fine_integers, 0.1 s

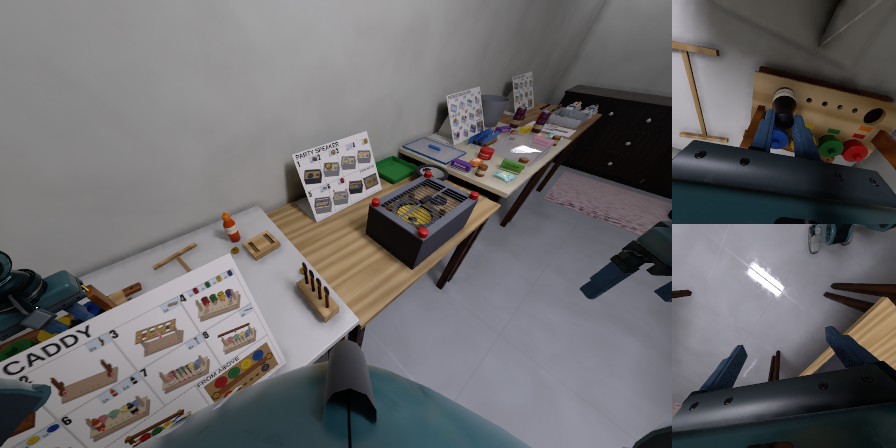R 325 -462 283, 0 0 -100, 0 100 0, 110. L 293 544 144, 5 7 -100, -77 64 0, 25. Base. Camera 113 4 606, 74 3 -67, 4 -100 0
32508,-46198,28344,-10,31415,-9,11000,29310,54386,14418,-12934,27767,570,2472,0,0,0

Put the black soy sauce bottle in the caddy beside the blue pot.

32505,-46221,28330,-11,31416,-3,11000,29314,54443,13793,-12936,27750,585,0,-5,7,0
